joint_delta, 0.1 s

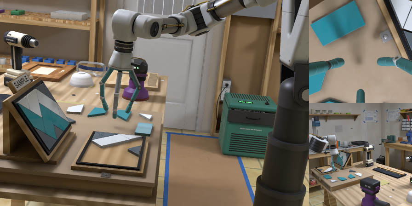R joints 49 48 -69 114 58 -92 34, 511 -215 105, 5 -4 -100, 89 46 2, 67, tips 0 -40 199, 35 20 200, -34 20 199. Torso joints 488. Base. Camera 450 1139 534, -4 -96 -28, -100 2 9

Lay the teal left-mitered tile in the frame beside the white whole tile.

R458560559501524515668501t500500500i500500500m500500500 B500500500
